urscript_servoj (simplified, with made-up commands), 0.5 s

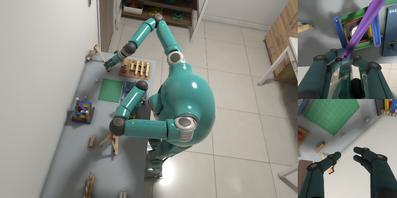R joints 79 92 -64 135 65 -73 26, 454 -305 210, 54 -8 -84, 64 69 34, 30, tips 0 -24 145, 12 23 146, -12 22 146. L joints 96 24 -77 122 -96 94 12, 262 -21 116, 6 10 -99, -27 -96 -11, 0, tips 0 9 143, 12 -12 146, -12 -1 144. Torso joints 472. Base. Camera 362 792 1421, -12 -57 -81, -99 1 14
right: servoj([1.3770, 1.6128, -1.1099, 2.3507, 1.1390, -1.2776, 0.4552])
right: rq_move(195)
right: set_thumb([0.000, -0.024, 0.145])
right: set_index([0.012, 0.023, 0.146])
right: set_middle([-0.012, 0.022, 0.146])
left: servoj([1.6773, 0.4129, -1.3524, 2.1357, -1.6752, 1.6478, 0.2116])
left: rq_move(255)
left: set_thumb([0.000, 0.009, 0.143])
left: set_index([0.012, -0.012, 0.146])
left: set_middle([-0.012, -0.001, 0.144])
set_torso([0.472])
set_base([0.000, 0.000, 0.0000])

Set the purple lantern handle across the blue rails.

right: rq_move(194)
right: set_index([0.012, 0.024, 0.146])
right: set_middle([-0.012, 0.023, 0.146])
left: servoj([1.6605, 0.4043, -1.3760, 2.1295, -1.7042, 1.6358, 0.2109])
left: set_thumb([0.000, -0.010, 0.133])
left: set_index([0.012, 0.015, 0.129])
left: set_middle([-0.012, -0.002, 0.144])
